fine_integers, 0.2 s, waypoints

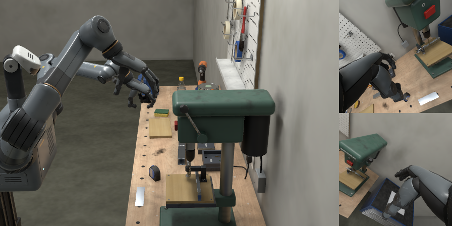R 474 -144 742, 0 0 -100, 100 0 0, 96, tips 17 -13 122, 29 106 124, 6 107 125, -18 107 121. L 458 345 476, 0 0 -100, -100 -5 0, 27, tips 18 -17 108, 27 -76 109, 6 -44 74, -13 -40 66. Camera 574 -1389 1221, 0 91 -41, 100 -1 -1
47445,-14389,74237,-22201,-22200,-14,9600,1682,-1267,12194,2905,10594,12350,560,10698,12462,-1797,10677,12109,45809,34543,47561,22796,-21611,8,2655,1753,-1709,10794,2666,-7619,10896,560,-4408,7405,-1308,-3992,6635

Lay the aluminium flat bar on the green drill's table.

47457,-14419,74229,-22205,-22203,-19,9600,1682,-1267,12195,2905,10594,12350,560,10698,12462,-1797,10676,12109,45656,35260,45146,22890,-21510,7,3006,1731,-1448,10785,2668,-7851,10932,560,-4431,7464,-1308,-3985,6730
